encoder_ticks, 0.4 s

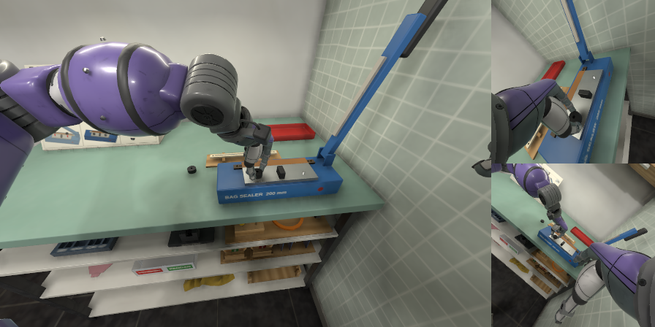R joints 63 145 13 132 -20 48 173, 338 -152 261, 0 -1 -100, 80 60 -1, 96, tips 15 -12 123, 21 106 124, 4 106 125, -13 107 122. L joints 143 54 -94 127 71 -73 64, 504 118 85, -1 0 -100, -97 25 1, 10, tips 14 -30 124, 16 -64 126, 7 -44 68, -10 -41 60. Torso joints 243. Base. Head 22 37. Camera 214 32 338, 74 30 -61, 37 -93 0
2767,3699,2194,3551,1823,2595,4013,96,15,-12,123,21,106,124,4,106,125,-13,107,122,3678,2659,982,3497,2854,1213,2772,10,14,-30,124,16,-64,126,7,-44,68,-10,-41,60,243,0,0,2048,2296,2472

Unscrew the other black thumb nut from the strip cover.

2767,3699,2193,3551,1823,2595,4013,96,15,-12,123,21,106,124,4,106,125,-13,107,122,3720,2444,933,3421,2895,859,3416,0,16,-42,121,17,-49,121,7,-44,64,-10,-42,57,243,0,0,2048,2296,2472
